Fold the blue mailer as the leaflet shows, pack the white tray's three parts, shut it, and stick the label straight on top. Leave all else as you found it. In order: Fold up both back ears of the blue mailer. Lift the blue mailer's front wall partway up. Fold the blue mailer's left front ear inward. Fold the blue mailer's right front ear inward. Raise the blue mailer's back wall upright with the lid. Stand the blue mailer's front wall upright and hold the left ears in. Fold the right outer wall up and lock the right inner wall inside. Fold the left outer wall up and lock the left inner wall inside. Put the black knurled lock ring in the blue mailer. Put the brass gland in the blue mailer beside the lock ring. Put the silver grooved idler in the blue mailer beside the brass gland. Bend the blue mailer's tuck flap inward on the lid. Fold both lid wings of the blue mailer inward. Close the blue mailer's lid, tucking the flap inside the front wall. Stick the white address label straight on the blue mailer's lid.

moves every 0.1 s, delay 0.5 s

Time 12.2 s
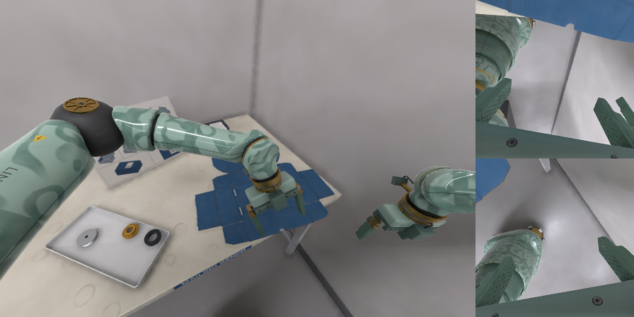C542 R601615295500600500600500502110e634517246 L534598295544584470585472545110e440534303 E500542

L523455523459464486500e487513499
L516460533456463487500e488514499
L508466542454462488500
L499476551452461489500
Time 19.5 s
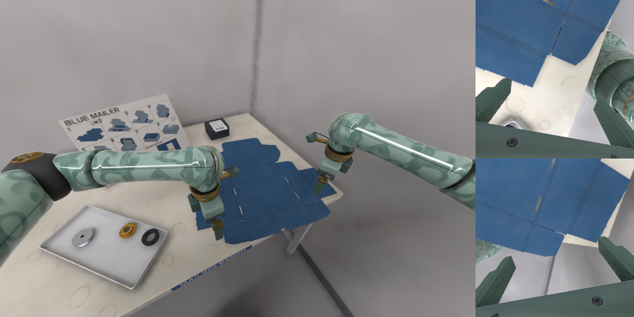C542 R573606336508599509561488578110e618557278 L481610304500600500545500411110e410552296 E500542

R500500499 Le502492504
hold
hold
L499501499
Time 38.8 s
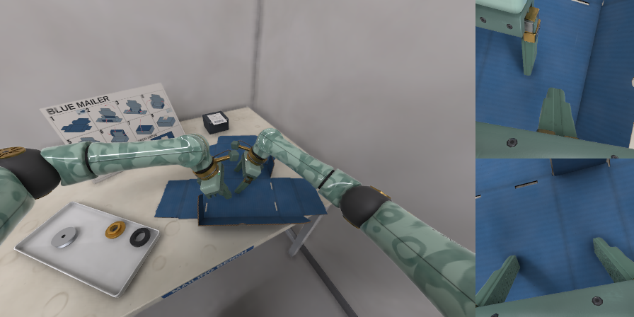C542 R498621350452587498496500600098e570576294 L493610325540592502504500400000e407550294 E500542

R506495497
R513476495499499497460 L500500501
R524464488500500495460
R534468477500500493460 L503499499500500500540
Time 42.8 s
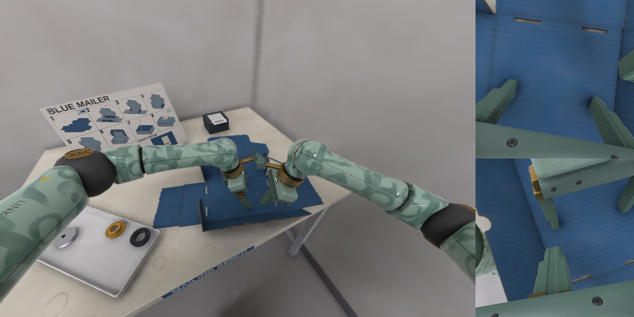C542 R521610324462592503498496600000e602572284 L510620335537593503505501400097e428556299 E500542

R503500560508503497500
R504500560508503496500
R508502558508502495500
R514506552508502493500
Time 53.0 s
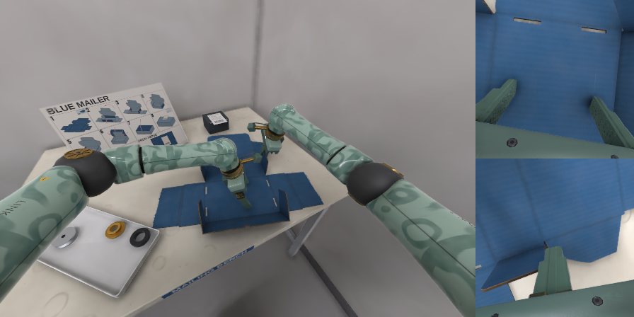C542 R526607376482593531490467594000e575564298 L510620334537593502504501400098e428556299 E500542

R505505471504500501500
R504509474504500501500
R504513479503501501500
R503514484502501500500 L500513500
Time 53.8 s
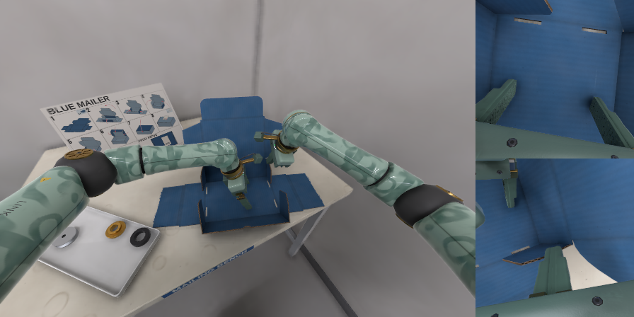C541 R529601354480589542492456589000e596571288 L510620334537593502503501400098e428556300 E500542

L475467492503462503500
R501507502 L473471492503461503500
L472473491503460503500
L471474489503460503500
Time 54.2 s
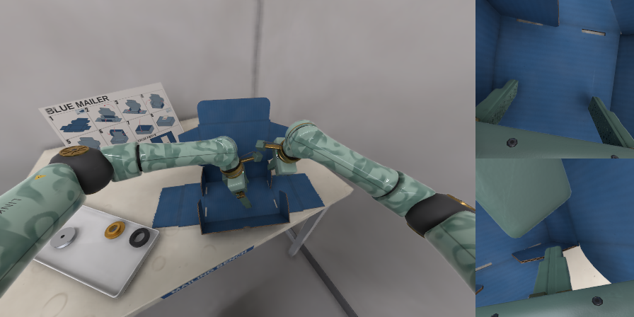C542 R529602350480588543492454589000e598572286 L509613333536593505510501401077e424548299 E500542

L469478488503460502500
L467484486504460499500
L465492483504460496500
L464500481505461495500
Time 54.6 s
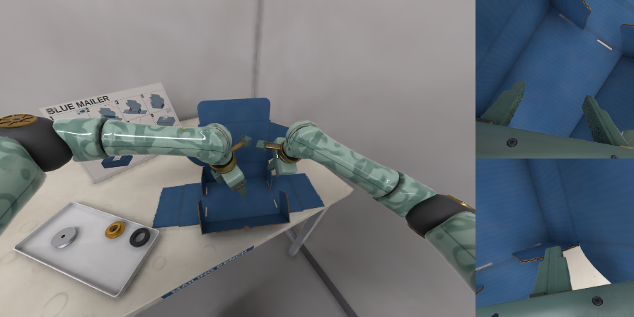C542 R529602350480588543492454589000e598572286 L499599329524593526560507420077e416532298 E500542

L466512481505464494500
L471524483504469495500
L482538488502481497500
L494548494
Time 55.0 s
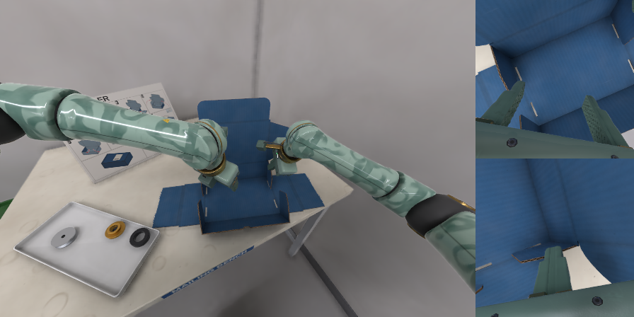C542 R529602350480588544492454589000e598572286 L486591323506592540594509467077e414518294 E500542

L499550499
L499544504
L498528514
L497511523
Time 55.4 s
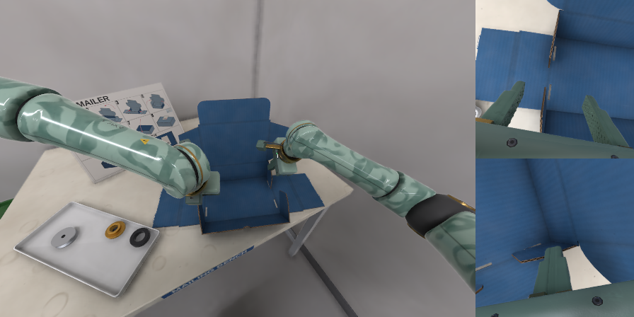C542 R530602350480588544492454589000e598572286 L473598316493589545599501515077e413518294 E500542

L496505528
L496507530
L497509527
L498510523501500500460e504506502
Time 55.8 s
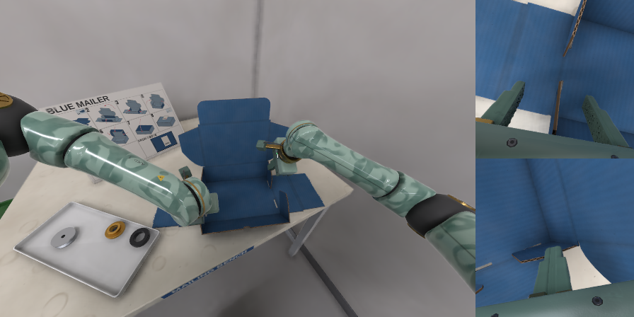C542 R530602350480588543492454589000e598572286 L472617317492589545599501517077e415531297 E500542

L500508514501500500460e504504502
L500504505502500500460
L500502501502500500462
hold
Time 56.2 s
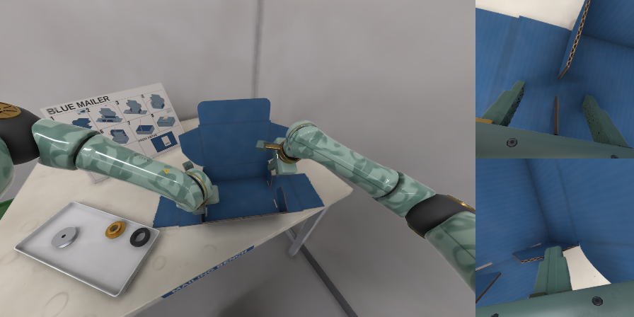C542 R530602350480588543492454589000e598572286 L470618327492589544599501517077e413533297 E500542

L499503500501500501500
hold
hold
hold
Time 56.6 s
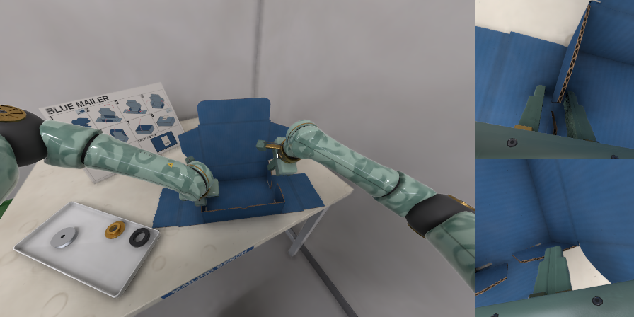C542 R529602350480588543492454589000e598572286 L470619331492589544599500517012e413533297 E500542

hold
L498504500
L498510500
L498516500
L498517500
L497517500
hold
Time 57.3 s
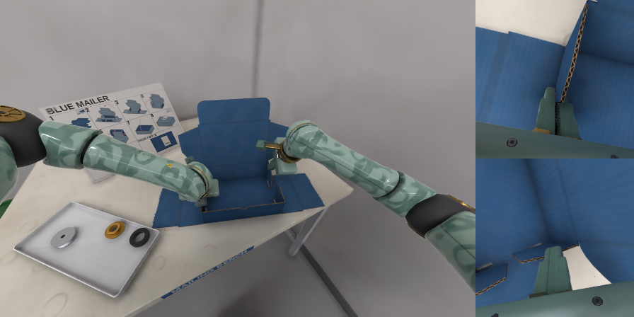C542 R529602350479588543492454589000e598572286 L471619331493589545599499516003e413533297 E500542

hold
R512494501497502498500
R525484498494505497500
R538488497490508496500
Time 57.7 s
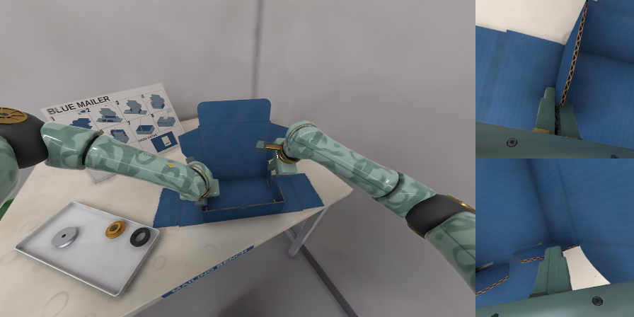C541 R529603350480588543492454589000e598572287 L471620332494590543599499516003e413534297 E500542

R547501497487509495500
R552509498485510494500
R553510497484511494500
R553510497485511494500
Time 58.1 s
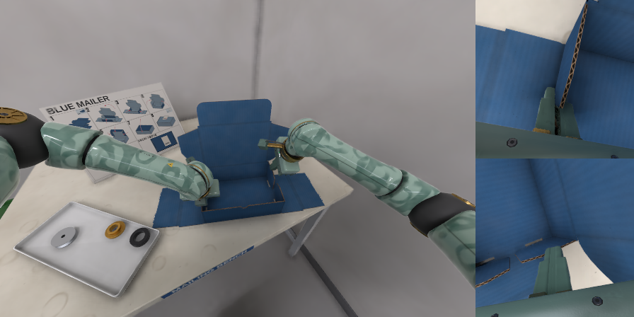C542 R534599349483590540494458591000e601569286 L471620331494590542599499516003e413534297 E500542

R552511497485510494500
R548514497486509495500
R541519497488508496500
R526526498493505497500
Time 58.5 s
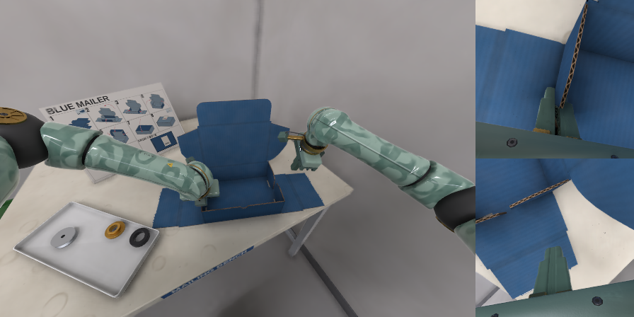C542 R555601348495597523505478597000e607562284 L471620331494590542599499516003e413534297 E500542

R511531499497502498500
R502532500
R500528501
R499522501
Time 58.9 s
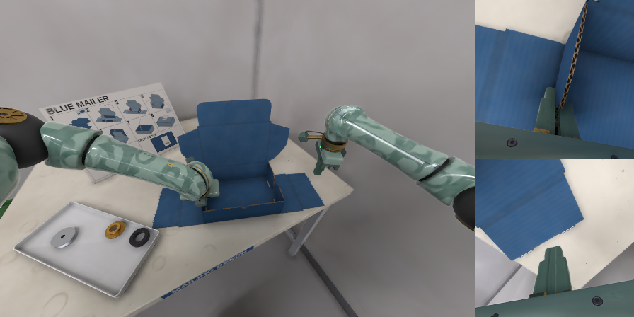C542 R576607346503600503518496598000e610560283 L471620331494590542599499516003e413534297 E500542

R499515501
R500508501
R500507501
hold
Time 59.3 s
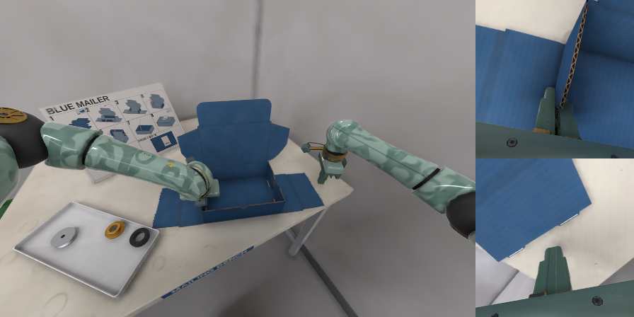C542 R579620346505600500519499598000e609565282 L471620331494590542599499516003e413534297 E500542

hold
R496505499
R492503497500501499500
R488503497
R488502498
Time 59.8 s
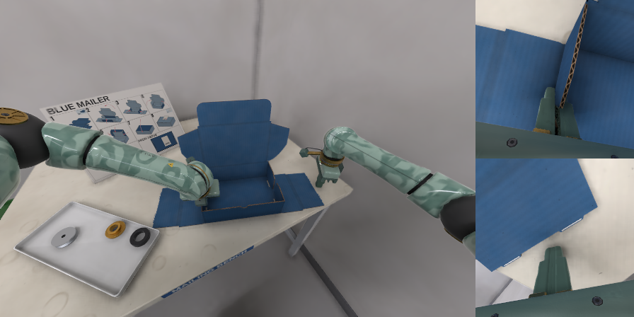C541 R579623346505600501519498598000e609567282 L471620332494590542599499516003e413534297 E500542

R492498499499500501500
R497495500
R503497501
R506502502
R504505502
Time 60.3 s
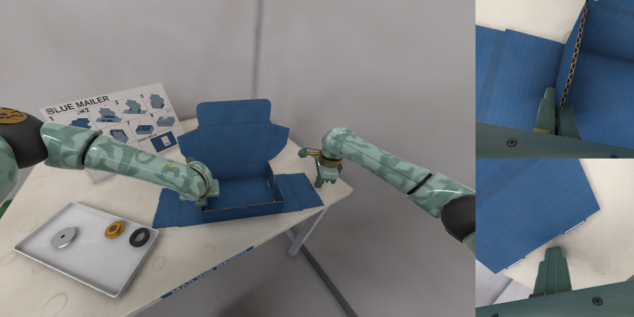C542 R576622345506600501520498598000e608567282 L471620332494590542599499516003e413534297 E500542

R497506501
R492503500
R490502499
R492499500
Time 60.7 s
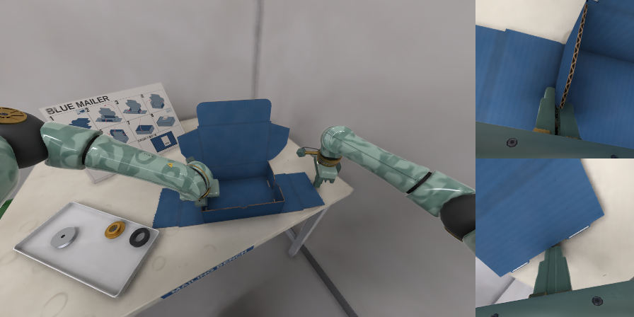C542 R576621345505600500520499598000e609566282 L471620331494590542599499516003e413534297 E500542

R495496500
R494491500
R493487500500499502500
R492485496499496508500
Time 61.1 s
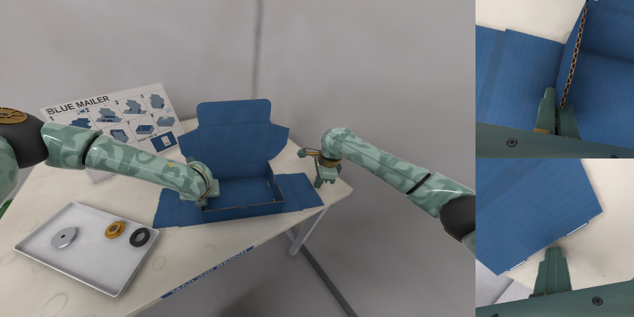C542 R576623345506600500520499598000e608567282 L471620332494590542599499516003e413534297 E500542

R490485493498493515500
R487486494498489522500
R483487497498487528500
R476493498499486531500
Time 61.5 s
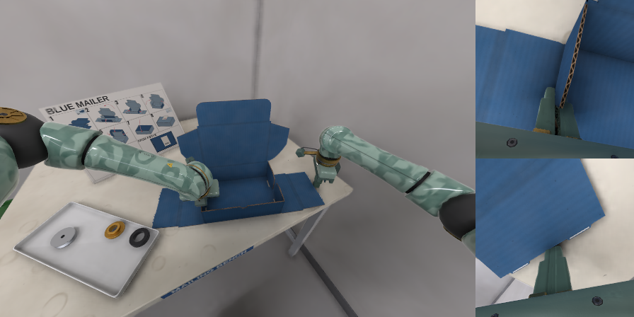C542 R575620345506600500520498598000e608565282 L471620331494590542599499516003e413534297 E500542

R470500497500487532500
R469511497500492528500
R476517498499497521500
R480522497498499512500
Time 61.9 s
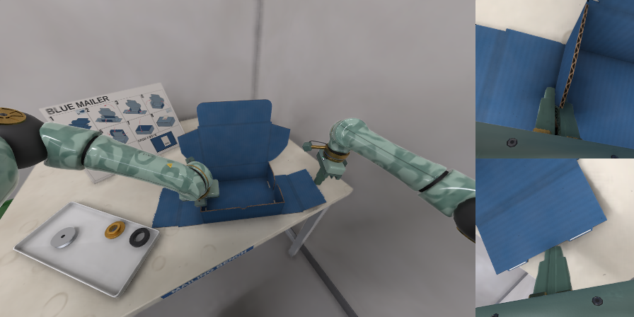C542 R573613343484599498508503600000e613565279 L471620331494590543599499515003e412534297 E500542

R498502502500500499510 L500501501500500500500
R499501502500500500505
hold
L500501500
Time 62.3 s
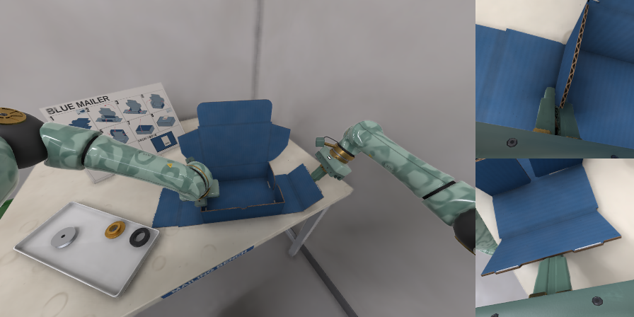C542 R563614342447584493492504600000e612571276 L471620331494590543599499515003e413534297 E500542

hold
R499500499
R498497498 L500503500
R495493497 L500507500
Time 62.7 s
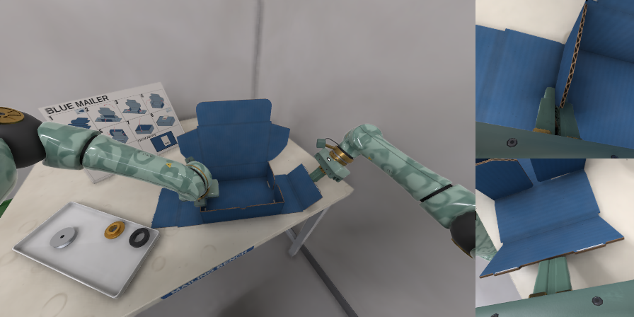C542 R563614341447584492492504600000e612571276 L471620331495590543599499515003e413534296 E500542

R493495498500499502500 L500510500
R491501499499499505500 L500512499
R490510499499500506500
R488516499499500505500 L500513499
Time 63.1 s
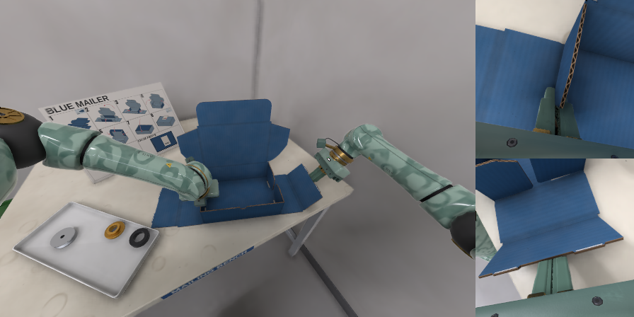C542 R563613341447584493492504600000e612570276 L471620331495590543599499515003e412534296 E500542

R492519499
R494518500
R495510500499501499500
R495498500498503498500
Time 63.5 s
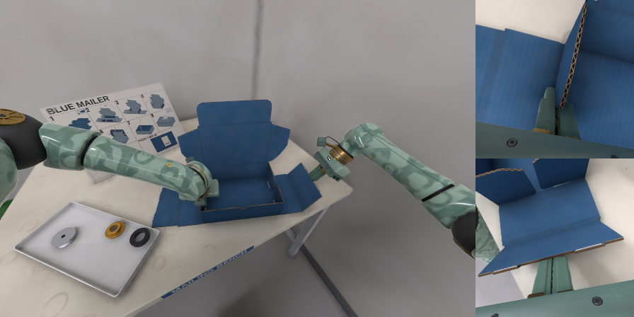C542 R561612341443582492492504600000e612572276 L471620332495590542599499514003e412535297 E500542

R495486500496510495500
R493477499493518493520
R487472502489529492500
R483472504485537492500
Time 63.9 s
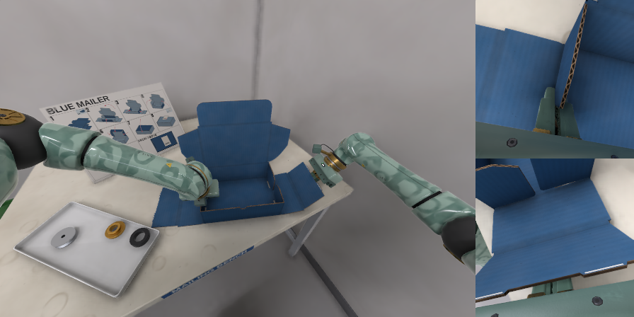C542 R558620340441580491492504600000e610575276 L471620332495590542599499514003e412535297 E500542

R486480505488528495500
R493492503495513498500
R498499502
hold
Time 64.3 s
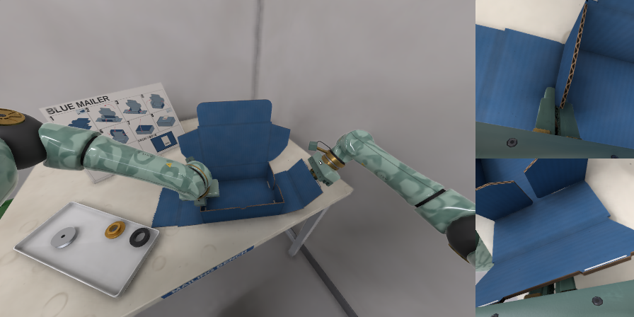C542 R555613340446584496512512599020e613570276 L471620332495590542599499514003e412535297 E500542

R498500502499501500524
R490494502495515499500
R479486502490534498540
R470485499487547499524
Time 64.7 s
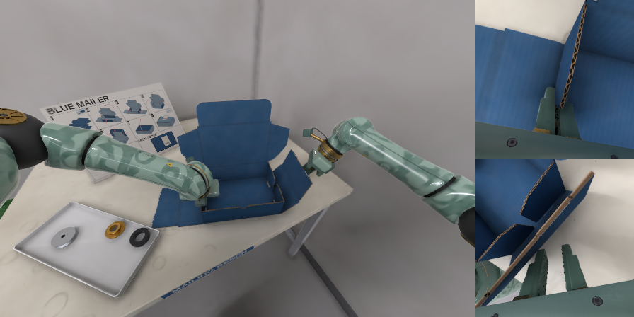C542 R551606340452588502543522587020e613566277 L471620331494590542599499515003e413534297 E500542

R466488495487550500510
R464493492491543499500
R463497491495532497500
R469506493499519492500
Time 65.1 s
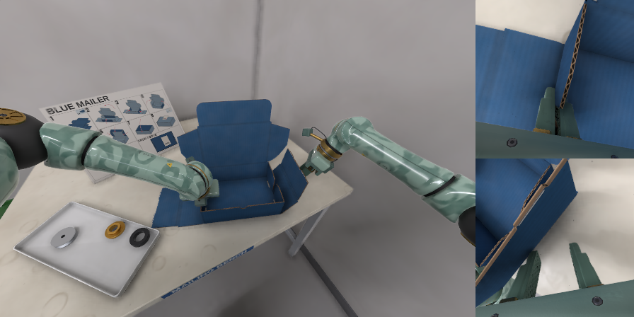C542 R548604341453588505556525579057e613564279 L471620331495590542599499515003e412534297 E500542

R481515496502508487491
R492522499505502486500
R500526501507501486481
R505527502508501488500
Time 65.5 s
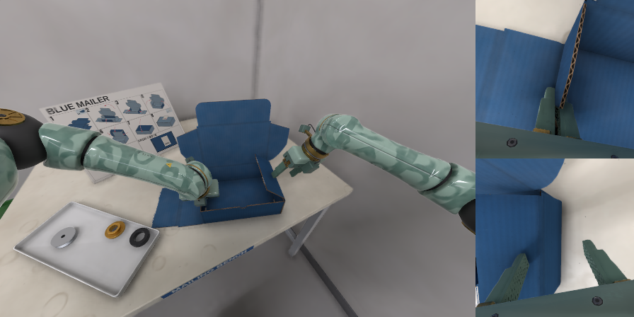C542 R532599337465591521593531520073e609560284 L471620332494590542599499515003e412535297 E500542

R507526501507500492482
R509523502506500494500
R507522501505499496484
R507515502507500497500
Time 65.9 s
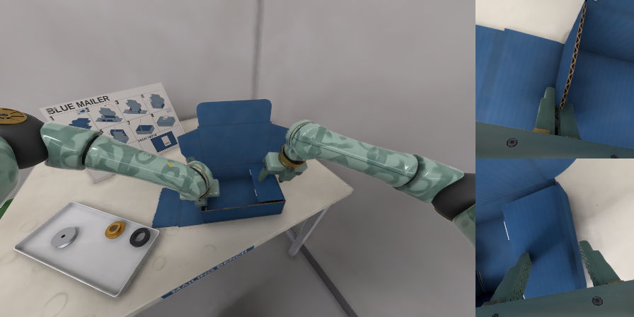C542 R527605336482594528598515514051e602560289 L471620332494590542599499515003e413534297 E500542

R506513502509500499500
R508518502509500498500
R510525502507501496500
R511528502504501493490
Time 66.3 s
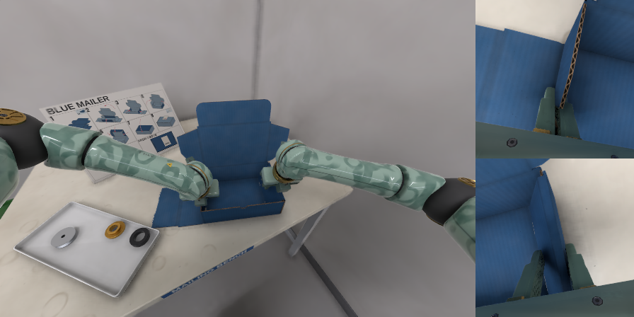C542 R530614336493592539599501514023e601564288 L471620332494591542599499515003e413535297 E500542

R513530502500501490500
R513530502
hold
hold
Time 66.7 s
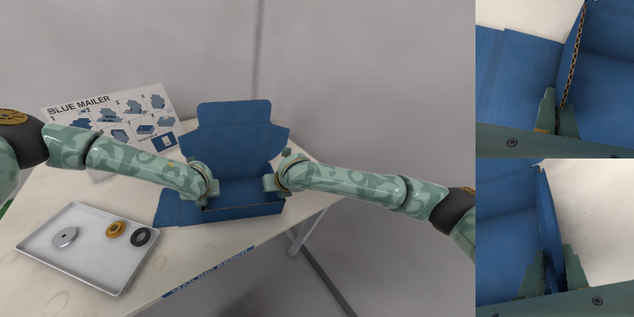C541 R531615337491584553599501515023e605568285 L471620332495590542599499515003e413535298 E500542

R512523503497502493490
R511522503498501493490
R511522503498501494490
hold
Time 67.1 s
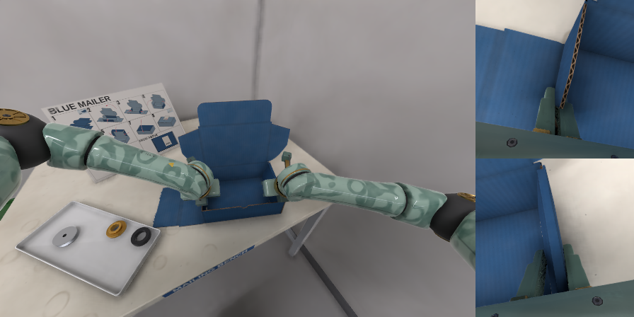C541 R531616337492583556599499516022e604569285 L472620332495590542599499515003e414535298 E500542

hold
hold
R511522503498501493500
R512523503499501492500
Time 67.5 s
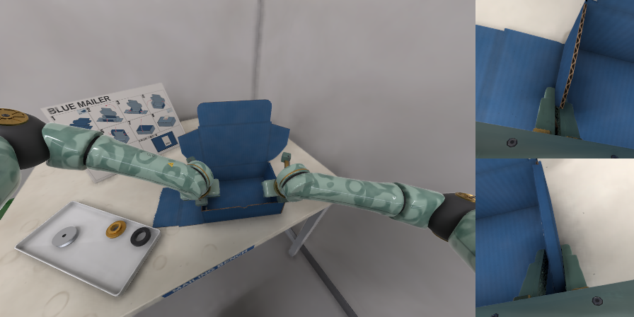C541 R532617337494583555599497515019e604569285 L471620332495590542599499515003e414535298 E500542

R512523503499501492500
R511522503499501493505
hold
hold
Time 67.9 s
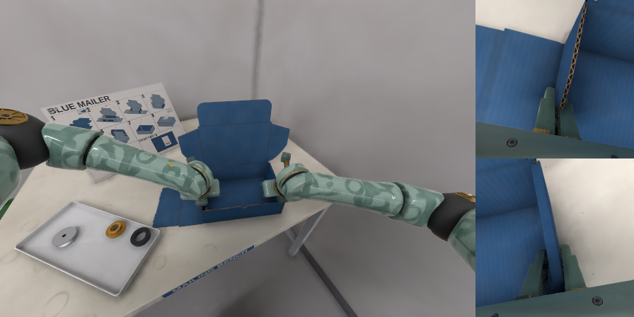C541 R532617337495584555599496515018e604569286 L471620332495590542599499515003e414535298 E500542

hold
hold
hold
R509517503499502497490
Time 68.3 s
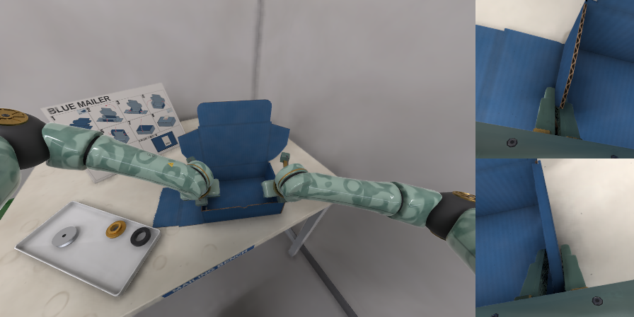C541 R532617337497584555599493515019e603569286 L471620332495590542599499515003e414535298 E500542

R508513503499502499500
R508510503
R507508503499500497492
R507508503500500497492
R506509503
R505511503500499497500
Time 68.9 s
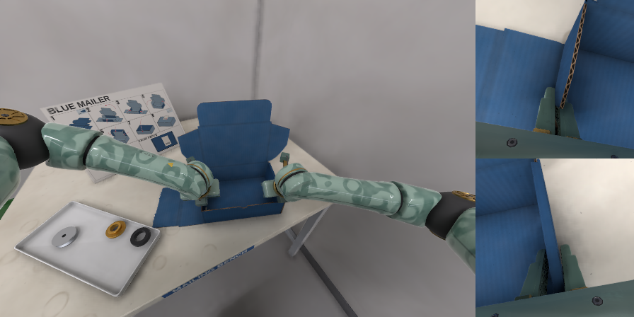C541 R532617337497584554599495514016e603569286 L471620332495590542599499515003e413535297 E500542

R505515503
R505518503500500497496
R505519503
R505520503
